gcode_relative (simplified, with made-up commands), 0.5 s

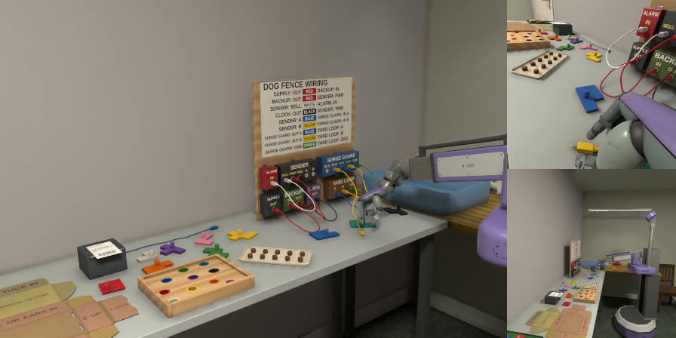R 590 -149 54, -21 46 -86, 93 37 -3, 7, tips 15 29 122, 15 67 123, 6 36 86, -9 32 78, -18 32 70. Base. Camera -119 1323 626, 63 -75 -22, -77 -64 -3

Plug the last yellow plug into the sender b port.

G91 G1 X13.5 Y7.6 Z-35.1 A0.0 B0.1 C1.5 S7.7
